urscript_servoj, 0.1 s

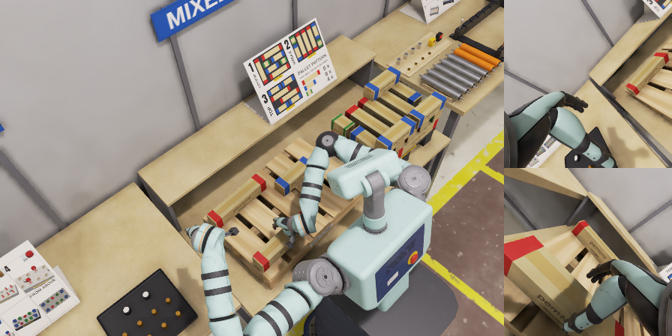R joints 110 14 -98 113 87 -104 161, 375 93 189, 0 0 -100, 100 2 0, 74, tips 13 -5 104, 18 82 105, 4 83 105. L joints 137 122 -90 122 131 -100 61, 396 400 495, 0 0 -100, -100 0 0, 81, tips 13 10 103, 18 -89 104, 3 -90 105. Torso joints 180. Base. Camera -233 619 1674, 50 -35 -80, -67 -74 -9
servoj([1.9242, 0.2408, -1.7028, 1.9753, 1.5220, -1.8100, 2.8158]) # right
rq_move(19) # right
set_thumb([0.013, -0.005, 0.104]) # right
set_index([0.018, 0.082, 0.105]) # right
set_middle([0.004, 0.083, 0.105]) # right
servoj([2.3833, 2.1238, -1.5674, 2.1277, 2.2798, -1.7540, 1.0578]) # left
rq_move(0) # left
set_thumb([0.013, 0.010, 0.103]) # left
set_index([0.018, -0.089, 0.104]) # left
set_middle([0.003, -0.090, 0.105]) # left
set_torso([0.180])
set_base([0.000, 0.000, 0.0000])

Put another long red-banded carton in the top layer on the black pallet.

servoj([1.8851, 0.2196, -1.7383, 1.9567, 1.4646, -1.8007, 2.8232]) # right
set_thumb([0.012, -0.005, 0.104]) # right
set_index([0.018, 0.083, 0.105]) # right
set_middle([0.004, 0.083, 0.106]) # right
servoj([2.3833, 2.1222, -1.5666, 2.1282, 2.2800, -1.7549, 1.0602]) # left
